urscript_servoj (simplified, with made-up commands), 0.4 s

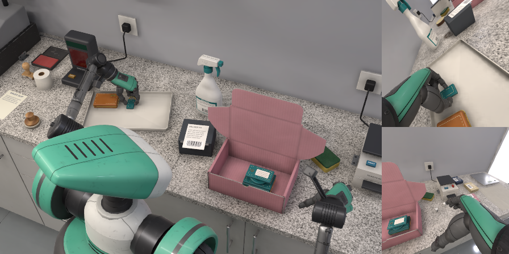R joints 0 62 48 125 80 -88 53, 421 -381 228, 25 52 -82, 91 -42 1, 96, tips 15 -12 123, 21 106 124, 4 106 125, -13 107 122, -28 104 102. L joints 64 49 -21 46 81 -92 -75, 570 473 19, 1 0 -100, -53 85 0, 13, tips 15 -27 124, 15 -67 125, 7 -44 66, -10 -41 58, -21 -40 53. Torso joints 241. Base. Camera -370 -586 1295, 54 44 -72, 59 -81 -5
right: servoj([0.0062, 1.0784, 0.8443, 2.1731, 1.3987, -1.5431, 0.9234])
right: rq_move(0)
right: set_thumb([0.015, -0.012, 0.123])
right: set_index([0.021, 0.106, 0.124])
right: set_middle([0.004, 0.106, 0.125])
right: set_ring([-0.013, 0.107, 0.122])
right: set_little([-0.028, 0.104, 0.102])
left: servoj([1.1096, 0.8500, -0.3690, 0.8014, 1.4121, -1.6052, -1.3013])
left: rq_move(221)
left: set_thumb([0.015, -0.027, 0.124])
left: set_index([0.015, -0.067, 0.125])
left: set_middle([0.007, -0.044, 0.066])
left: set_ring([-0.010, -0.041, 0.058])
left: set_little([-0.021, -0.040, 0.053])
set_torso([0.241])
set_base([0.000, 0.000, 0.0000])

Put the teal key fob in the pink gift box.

left: servoj([1.1630, 0.8676, -0.3556, 0.9498, 1.4164, -1.7067, -1.1563])
left: rq_move(254)
left: set_thumb([0.017, -0.042, 0.120])
left: set_index([0.018, -0.051, 0.121])
left: set_middle([0.007, -0.045, 0.063])
left: set_ring([-0.010, -0.042, 0.056])
left: set_little([-0.021, -0.041, 0.052])
